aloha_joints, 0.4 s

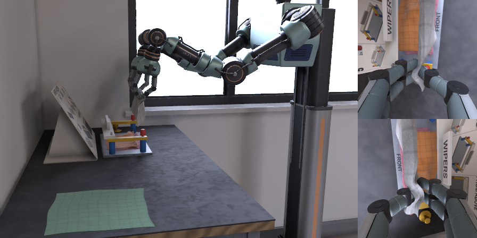R joints 50 -13 69 0 -104 6, 676 -94 231, 24 19 -95, 97 2 24, 0, tips 0 -7 147, 12 7 148, -12 7 148. L joints 49 -15 69 -2 -103 9, 673 76 233, 24 -17 -95, -97 -2 -24, 0, tips 0 7 146, 12 -5 147, -12 -7 147. Torso joints 761. Base. Camera 838 1533 426, -21 -96 -19, -98 21 1
[0.859, -0.262, 1.208, -0.043, -1.805, 0.159, 0.00, 0.000, 0.007, 0.146, 0.012, -0.005, 0.147, -0.012, -0.007, 0.147, 0.866, -0.222, 1.202, 0.007, -1.809, 0.110, 0.00, 0.000, -0.007, 0.147, 0.012, 0.007, 0.148, -0.012, 0.007, 0.148, 0.761, 0.000, 0.000, 0.000]

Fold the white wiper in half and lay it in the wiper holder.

[0.858, -0.257, 1.210, -0.037, -1.806, 0.158, 0.00, 0.000, -0.005, 0.140, 0.012, 0.005, 0.143, -0.012, 0.004, 0.142, 0.867, -0.227, 1.199, 0.002, -1.808, 0.110, 0.00, 0.000, 0.008, 0.140, 0.012, -0.004, 0.143, -0.012, -0.004, 0.143, 0.761, 0.005, -0.051, 0.000]
